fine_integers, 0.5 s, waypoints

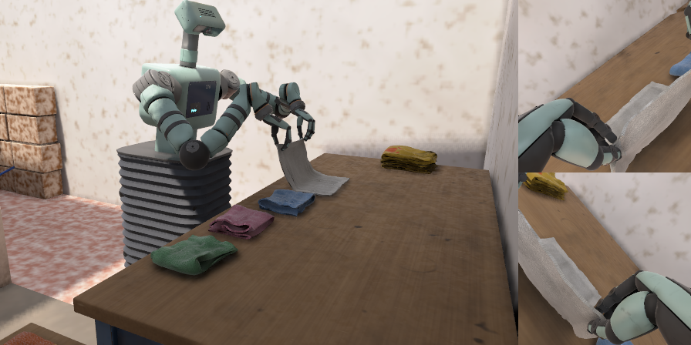R 475 -73 950, 5 5 -100, 99 15 5, 2, tips 13 29 105, 17 44 105, 3 43 105. L 474 144 950, 1 -28 -96, -99 16 -5, 3, tips 13 -30 105, 18 -47 105, 3 -44 106. Base. Camera 1004 -1350 1214, -42 87 -25, 90 44 1
47485,-7272,94985,20428,23771,1026,165,1297,2939,10470,1718,4425,10545,289,4302,10477,47362,14394,95015,19007,-22490,3301,290,1279,-3027,10489,1777,-4740,10526,332,-4415,10623,0,0,0

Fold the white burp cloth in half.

42866,-7368,91798,20558,24058,478,0,1284,3080,10436,1710,4311,10508,289,4297,10473,42729,14351,91918,18892,-22251,2703,0,1300,-3333,10401,1768,-4630,10478,361,-4263,10513,-3,28,1
